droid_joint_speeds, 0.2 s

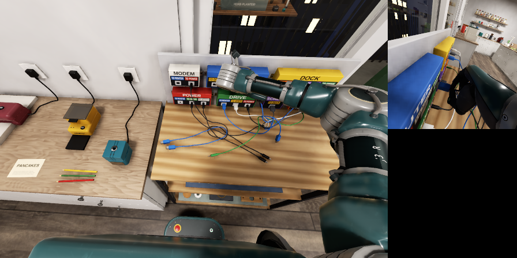R joints 78 33 -96 87 37 -113 153, 619 -243 177, 36 -26 -89, -11 -96 24, 0, tips 16 37 106, 19 52 108, 6 45 63, -10 42 56, -22 42 51. Torso joints 757. Base. Head 3 57. Camera 123 0 665, 54 3 -84, 5 -100 0

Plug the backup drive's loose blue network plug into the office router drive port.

[0.00, 0.01, 0.00, 0.00, 0.00, 0.00, 0.00, 1.00, 0.000, 0.000, 0.000, 0.000, 0.000, 0.000, 0.000, 0.000, 0.000, 0.000, 0.000, 0.000, 0.000, 0.000, 0.000, 0.000, 0.000, 0.000, 0.00, 0.00, 0.00]
